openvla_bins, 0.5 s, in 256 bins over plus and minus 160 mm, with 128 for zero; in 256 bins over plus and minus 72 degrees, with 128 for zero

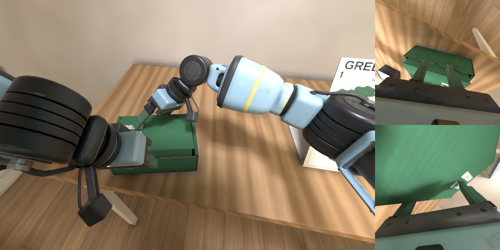R -113 -14 492, -66 57 50, -47 21 -86, 103. L -100 83 346, 22 41 89, -98 10 19, 45. Base. Head 1 47. Camera 1298, 0 -68 -74

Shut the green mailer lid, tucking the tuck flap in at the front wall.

127 136 135 129 127 127 239 83 112 115 108 129 127 104 128 128 128 128 128
